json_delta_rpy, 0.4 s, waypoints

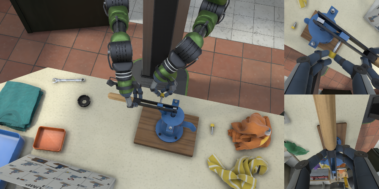R 552 -40 266, 4 32 -94, -100 6 -3, 16, tips 0 -17 146, 12 16 146, -12 16 146. L 499 57 267, 20 -1 -98, 40 -91 10, 6, tips 0 13 145, 12 -14 145, -12 -6 143. Camera 1038 64 1277, -45 -8 -89, -18 98 1

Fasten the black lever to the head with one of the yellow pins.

{"right": {"position": {"x": -0.6, "y": 0.1, "z": 1.0}, "rotation": {"roll": -0.1, "pitch": 0.0, "yaw": 0.0}, "grip": 0.00, "thumb": {"thumb_x": 0.0, "thumb_y": 25.1, "thumb_z": -11.1}, "index": {"index_x": 0.0, "index_y": -22.7, "index_z": -11.1}, "middle": {"middle_x": 0.0, "middle_y": -21.0, "middle_z": -9.0}}, "left": {"position": {"x": 13.1, "y": -0.8, "z": 0.1}, "grip": 0.00, "thumb": {"thumb_x": 0.0, "thumb_y": -7.3, "thumb_z": -2.9}, "index": {"index_x": 0.0, "index_y": 11.7, "index_z": -4.5}, "middle": {"middle_x": 0.0, "middle_y": -0.3, "middle_z": 0.1}}}
